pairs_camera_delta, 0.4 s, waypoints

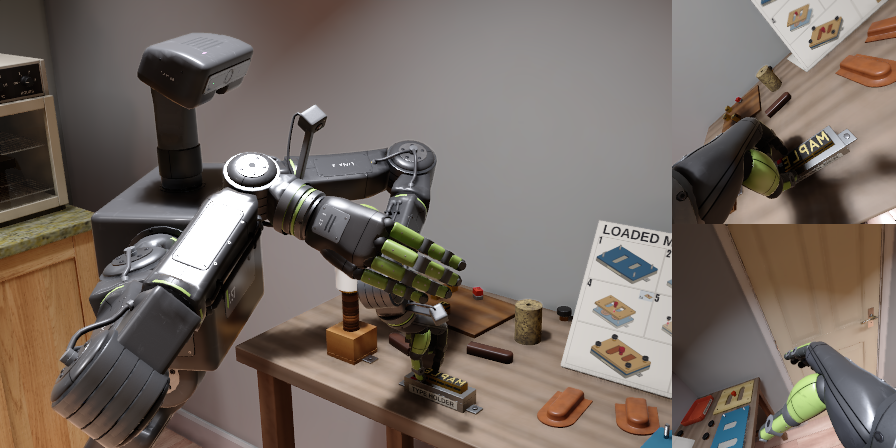R 106 38 1002, 84 40 36, 32 16 -93, 96, tips 15 -12 123, 21 106 124, 4 106 125, -13 107 122, -28 104 102. L 163 257 1567, 5 93 35, -67 29 -68, 15, tips 15 -26 124, 15 -68 126, 6 -45 65, -10 -41 57, -22 -41 52. Base. Camera 810, -4 -94 -33

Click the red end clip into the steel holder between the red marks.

R: position x=+0 y=+0 z=+0 thumb thumb_x=+0 thumb_y=+0 thumb_z=+0 | L: position x=+4 y=-36 z=-6 rotation rx=-0.1 ry=-2.1 rz=-1.4 grip=+1 thumb thumb_x=+0 thumb_y=+1 thumb_z=+0 index index_x=+0 index_y=+0 index_z=+0 middle middle_x=+0 middle_y=+0 middle_z=+7 ring ring_x=+0 ring_y=+1 ring_z=+5 little little_x=+1 little_y=+2 little_z=+7
